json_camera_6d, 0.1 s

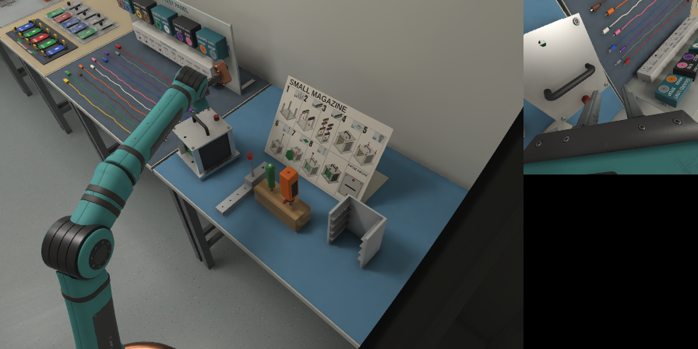R -219 -251 1429, -5 6 100, -46 -89 3, 36. Base. Camera 1142, -8 -65 -76
{"arm": {"position": [-0.219, -0.251, 1.429], "rotation": [-0.884, 0.461, -0.072, -0.464, -0.885, 0.025], "gripper": 0.036}, "base": [0.000, 0.000, 0.000]}

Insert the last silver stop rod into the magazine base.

{"arm": {"position": [-0.158, -0.224, 1.381], "rotation": [-0.874, 0.469, -0.126, -0.485, -0.841, 0.238], "gripper": 0.036}, "base": [0.000, 0.000, 0.000]}
